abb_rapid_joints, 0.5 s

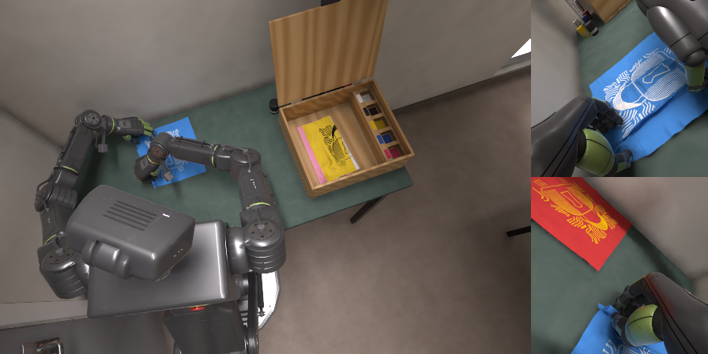R joints 57 -2 -83 66 81 -55 -46, 396 172 14, 1 0 -100, -24 97 0, 0, tips 18 48 120, 22 59 125, 5 38 120, -12 48 122, -28 49 109. L joints 52 32 -52 54 91 -69 -73, 559 217 17, -1 0 -100, -21 98 0, 40, tips 14 -29 124, 21 -84 125, 4 -84 125, -12 -84 122, -27 -87 109. Torso joints 469. Base. Camera -58 -232 1194, 32 -1 -95, -12 -99 -3
T_ROB_R: MoveAbsJ [56.6,-1.8,-82.9,66.2,81.5,-54.6,-46.0], vmax, fine, tool0;
T_ROB_R: g_MoveTo 0.0;
T_ROB_R: Set_thumb [17.8,48.0,119.8];
T_ROB_R: Set_index [21.5,59.3,124.7];
T_ROB_R: Set_middle [5.0,38.2,120.2];
T_ROB_R: Set_ring [-12.2,47.6,121.8];
T_ROB_R: Set_little [-27.9,49.3,108.9];
T_ROB_L: MoveAbsJ [51.8,31.7,-52.5,53.7,91.5,-69.0,-73.2], vmax, fine, tool0;
T_ROB_L: g_MoveTo 40.2;
T_ROB_L: Set_thumb [14.3,-28.7,124.2];
T_ROB_L: Set_index [20.9,-84.0,125.3];
T_ROB_L: Set_middle [3.7,-83.8,125.2];
T_ROB_L: Set_ring [-12.1,-84.3,122.0];
T_ROB_L: Set_little [-27.3,-86.6,109.0];
Set_torso [469.0];
Set_base [0.0,0.0,0.0];

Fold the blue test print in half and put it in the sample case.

T_ROB_R: MoveAbsJ [56.6,-1.9,-82.9,65.9,81.6,-54.7,-46.2], vmax, fine, tool0;
T_ROB_R: Set_thumb [19.3,67.6,108.7];
T_ROB_R: Set_index [20.1,42.0,117.6];
T_ROB_R: Set_middle [5.2,38.3,120.3];
T_ROB_R: Set_ring [-12.2,47.9,121.8];
T_ROB_R: Set_little [-27.8,49.3,108.9];
T_ROB_L: MoveAbsJ [51.5,31.0,-52.4,52.4,91.4,-68.6,-74.2], vmax, fine, tool0;
T_ROB_L: g_MoveTo 40.3;
T_ROB_L: Set_thumb [13.5,-28.6,124.3];
T_ROB_L: Set_index [21.0,-83.6,125.0];
T_ROB_L: Set_middle [3.8,-84.0,125.2];
T_ROB_L: Set_ring [-12.1,-84.5,122.0];
T_ROB_L: Set_little [-27.1,-86.2,109.0];
